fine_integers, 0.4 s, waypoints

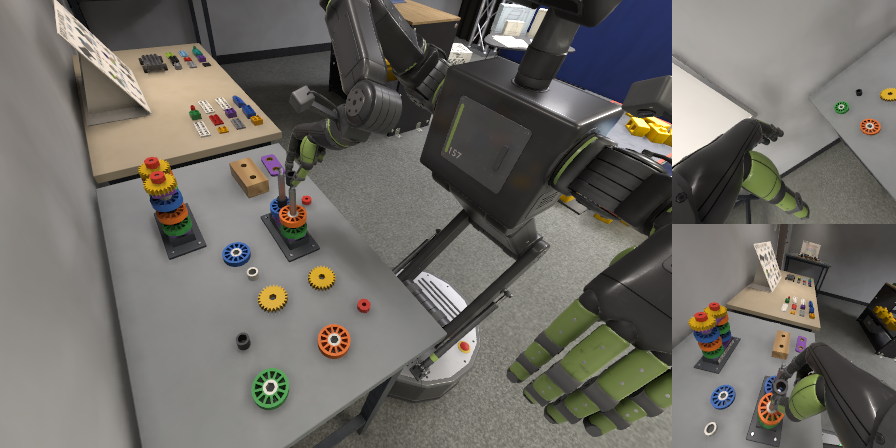R 452 -144 189, 40 -6 -91, -15 -99 0, 9, tips 15 29 124, 16 62 125, 6 44 68, -10 40 60, -20 38 54. L 417 326 309, 0 0 -100, -100 0 0, 96, tips 15 12 123, 21 -106 124, 4 -106 125, -13 -107 122, -28 -104 102. Base. Camera 669 310 565, -42 -57 -71, -84 53 7
45246,-14376,18861,30304,-2247,6446,938,1498,2868,12444,1553,6165,12526,610,4446,6845,-957,3980,6031,-2022,3818,5431,41717,32597,30905,22172,-22194,-12,9600,1506,1199,12309,2109,-10565,12424,399,-10619,12530,-1253,-10690,12154,-2813,-10437,10222,0,0,0

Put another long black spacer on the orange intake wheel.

45313,-14263,15158,30302,-2248,6464,0,1512,3611,12220,1642,5472,12338,600,4429,6849,-979,4009,6016,-1956,3805,5417,41722,32638,30882,22173,-22192,-9,9600,1506,1198,12309,2109,-10565,12424,399,-10619,12530,-1253,-10690,12154,-2813,-10437,10222,-10,-17,-1
